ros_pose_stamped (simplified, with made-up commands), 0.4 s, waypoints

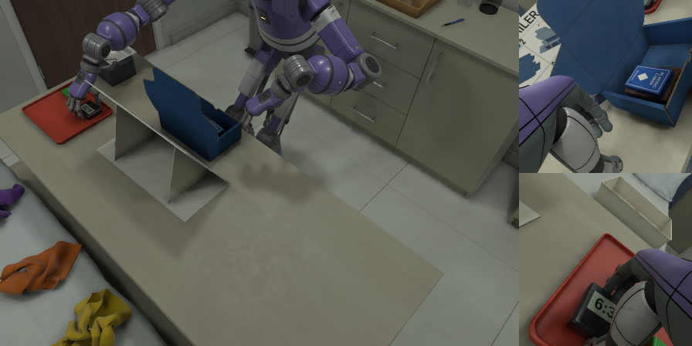R 692 -201 19, 0 0 -100, 99 11 0, 55, tips 16 12 124, 21 82 125, 4 82 125, -13 82 122. L 412 339 137, 0 0 -100, -85 53 0, 32, tips 15 -23 124, 21 -70 125, 4 -71 125, -13 -71 122. Base. Camera 1145 1026 1121, -47 -43 -77, -70 71 3
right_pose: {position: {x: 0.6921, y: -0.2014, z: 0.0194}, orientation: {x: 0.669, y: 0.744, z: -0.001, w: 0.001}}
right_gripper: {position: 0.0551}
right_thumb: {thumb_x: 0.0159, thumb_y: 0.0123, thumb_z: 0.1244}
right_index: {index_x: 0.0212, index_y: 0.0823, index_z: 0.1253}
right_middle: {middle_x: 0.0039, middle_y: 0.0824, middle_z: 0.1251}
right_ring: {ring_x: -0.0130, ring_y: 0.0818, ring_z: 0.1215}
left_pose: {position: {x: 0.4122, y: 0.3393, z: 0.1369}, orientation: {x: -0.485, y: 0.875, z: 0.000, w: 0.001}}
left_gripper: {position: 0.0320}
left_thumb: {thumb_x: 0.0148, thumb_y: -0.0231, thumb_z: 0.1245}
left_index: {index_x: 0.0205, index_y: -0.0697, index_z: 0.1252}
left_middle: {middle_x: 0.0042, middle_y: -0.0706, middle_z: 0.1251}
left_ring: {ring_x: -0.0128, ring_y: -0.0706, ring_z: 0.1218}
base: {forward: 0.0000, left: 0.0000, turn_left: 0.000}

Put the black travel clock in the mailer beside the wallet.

right_pose: {position: {x: 0.6920, y: -0.2010, z: 0.0433}, orientation: {x: 0.669, y: 0.744, z: -0.001, w: 0.001}}
right_gripper: {position: 0.0398}
right_thumb: {thumb_x: 0.0163, thumb_y: 0.0325, thumb_z: 0.1217}
right_index: {index_x: 0.0211, index_y: 0.0694, index_z: 0.1243}
right_middle: {middle_x: 0.0039, middle_y: 0.0745, middle_z: 0.1241}
right_ring: {ring_x: -0.0128, ring_y: 0.0793, ring_z: 0.1214}
left_pose: {position: {x: 0.4121, y: 0.3393, z: 0.1369}, orientation: {x: -0.485, y: 0.875, z: 0.000, w: 0.001}}
left_gripper: {position: 0.0322}
left_thumb: {thumb_x: 0.0149, thumb_y: -0.0232, thumb_z: 0.1245}
left_index: {index_x: 0.0205, index_y: -0.0698, index_z: 0.1252}
left_ring: {ring_x: -0.0128, ring_y: -0.0707, ring_z: 0.1218}
base: {forward: 0.0000, left: -0.0002, turn_left: 0.000}
